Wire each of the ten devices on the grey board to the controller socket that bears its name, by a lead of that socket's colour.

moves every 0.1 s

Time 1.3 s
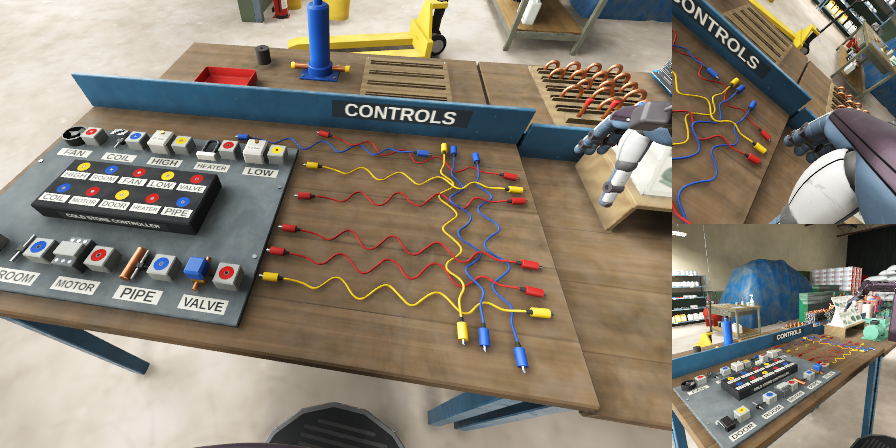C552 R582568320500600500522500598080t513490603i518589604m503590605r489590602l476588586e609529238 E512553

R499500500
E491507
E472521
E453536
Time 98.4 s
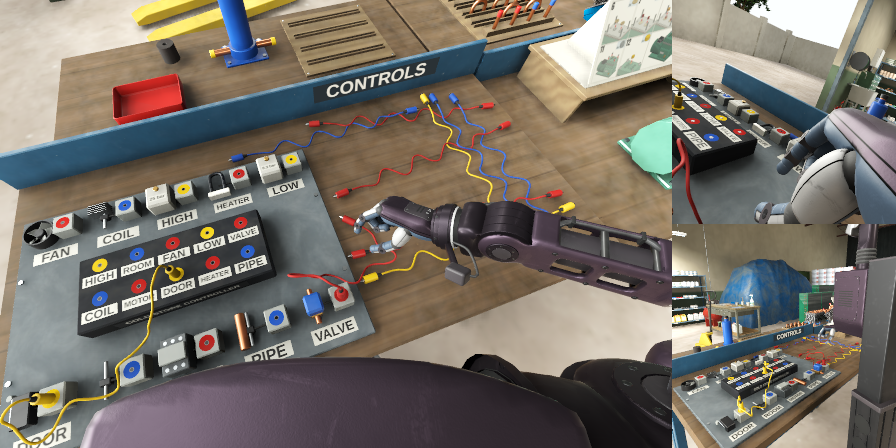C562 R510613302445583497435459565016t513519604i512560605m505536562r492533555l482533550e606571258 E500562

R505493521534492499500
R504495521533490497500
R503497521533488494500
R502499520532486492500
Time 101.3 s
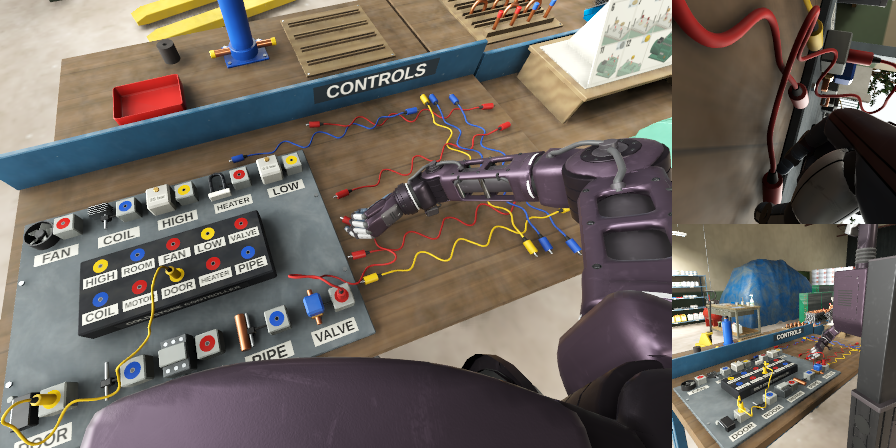C562 R506648327430560538453500412016t513519604i512560605m505536562r492533555l482533550e576571297 E500562

hold
hold
Rt500505500i500495500
hold
Ri500495500
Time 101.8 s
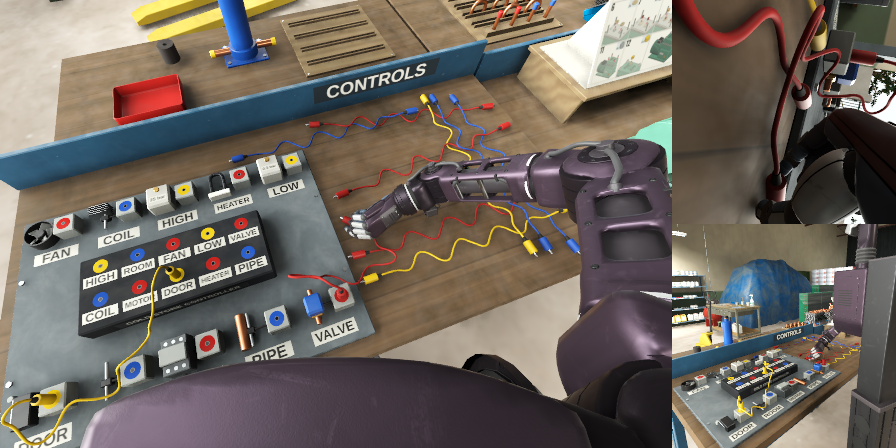C562 R506648326430560538453500412011t513522604i513557605m505536562r492533555l482533550e576571297 E500562

Rt500504500i501495500
Rt500504500i501495500
Rt500504500i501495500
Rt499504500i500495500
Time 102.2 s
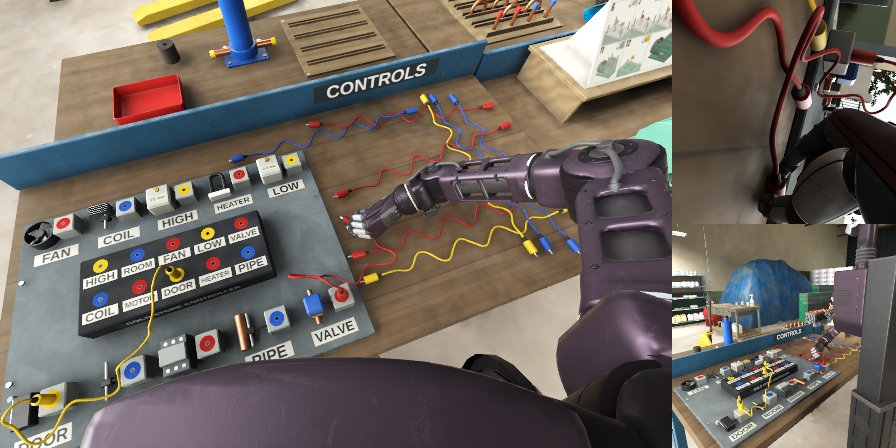C562 R506648326430560538453500412005t513526605i513552606m505536562r492533555l482533550e576571297 E500562

Rt500503499i500496499
Rt501508497i501492497m500500498r500501498l500500498
Rt502512496i502488495m500500497r500500497l501500498
R499498499i502489496
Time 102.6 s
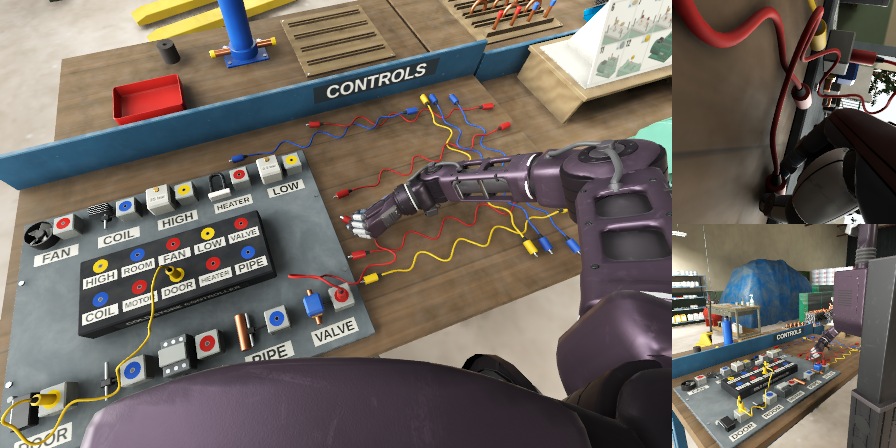C562 R506648326430560538453500412004t513527604i513551605m505536560r492534554l482533549e576571297 E500562

R499491499t501512496i502488496m500500497r500500498l501501498
R498483499i502489496m500500497r500500498
R494476499r500500498l500500498
R489472499
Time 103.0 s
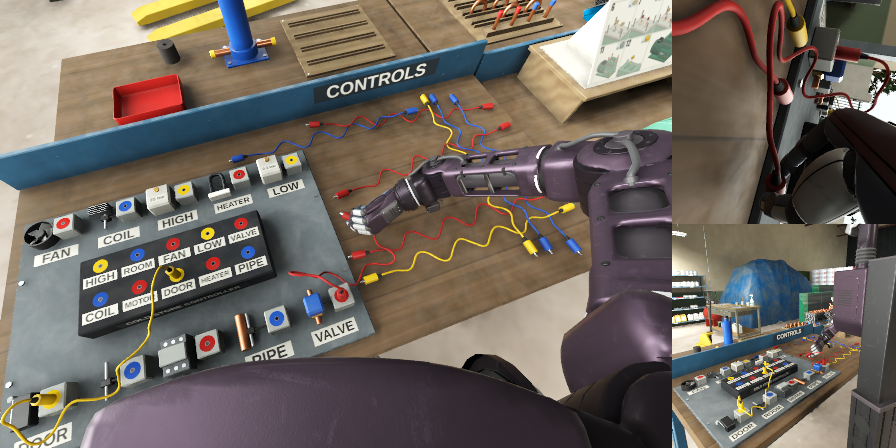C562 R505642326430560538453500412004t513527604i514551605m505537557r492534551l483534547e578567297 E500562

R487475498m500500497r500500498l500500498
R489482498
R493490498
Rm500501498r500501498l500501498
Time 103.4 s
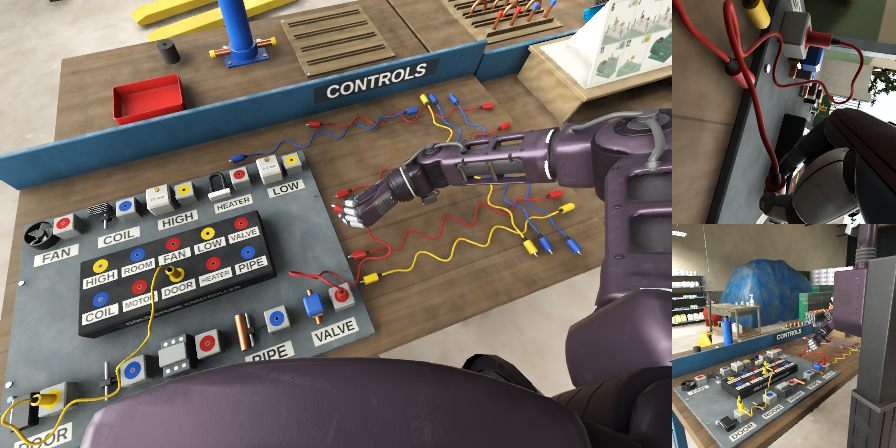C562 R502634326430560538452500412004t513527604i514551605m505537554r492534550l482534545e578562298 E500562

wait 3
Rr499501499l500501499
hold
hold
R498489498
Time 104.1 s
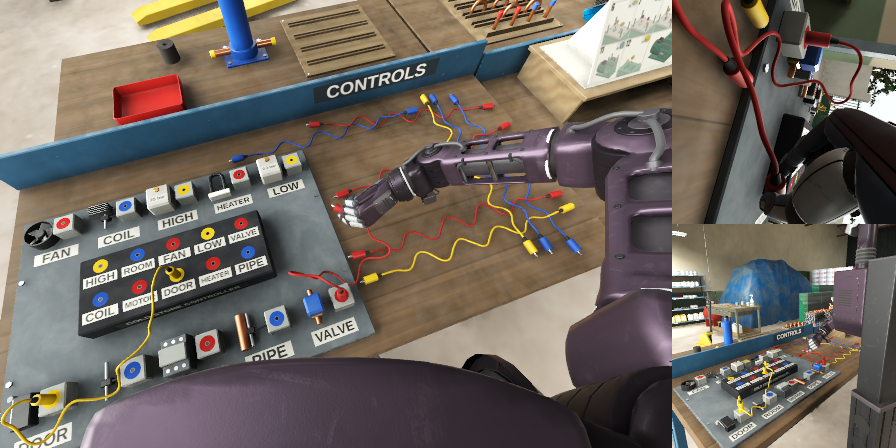C562 R501634326430560538453500412004t513527604i514551605m505538553r491535547l482535542e578562298 E500562

R496477498499502500500
R492467498494510502500e509478498
R487462497489518503500e513479494
R481462497483524504500e511484494
